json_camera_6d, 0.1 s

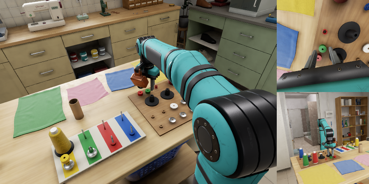R 49 -28 874, 5 78 63, 85 30 -44, 40. Camera 579, -6 -78 -63
{"arm": {"position": [0.049, -0.028, 0.874], "rotation": [0.530, -0.554, 0.642, 0.846, 0.297, -0.442], "gripper": 0.040}}

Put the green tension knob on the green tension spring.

{"arm": {"position": [0.049, -0.025, 0.876], "rotation": [0.530, -0.554, 0.642, 0.846, 0.297, -0.442], "gripper": 0.040}}
